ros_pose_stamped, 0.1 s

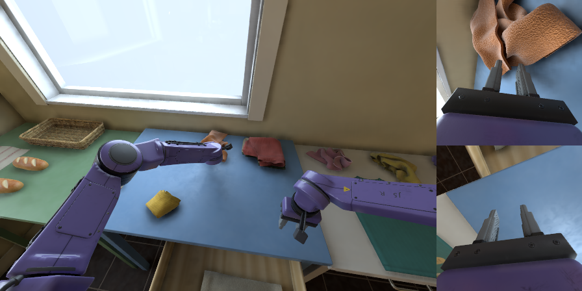R 392 -186 903, 0 0 -100, 13 99 0, 43. L 737 157 868, 72 25 -65, -61 -21 -76, 29. Base. Head 9 41. Camera 133 13 1452, 74 11 -66, 15 -99 0
right_pose: {position: {x: 0.3920, y: -0.1857, z: 0.9027}, orientation: {x: -0.065, y: -0.998, z: 0.000, w: 0.001}}
right_gripper: {position: 0.0433}
left_pose: {position: {x: 0.7372, y: 0.1565, z: 0.8683}, orientation: {x: -0.739, y: 0.527, z: -0.243, w: 0.343}}
left_gripper: {position: 0.0294}
base: {forward: 0.0000, left: 0.0000, turn_left: 0.000}
head: {pan: 0.151, tilt: 0.721}

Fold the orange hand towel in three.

right_pose: {position: {x: 0.3921, y: -0.1856, z: 0.9026}, orientation: {x: -0.065, y: -0.998, z: 0.000, w: 0.001}}
left_pose: {position: {x: 0.7502, y: 0.1609, z: 0.8680}, orientation: {x: -0.739, y: 0.527, z: -0.244, w: 0.343}}
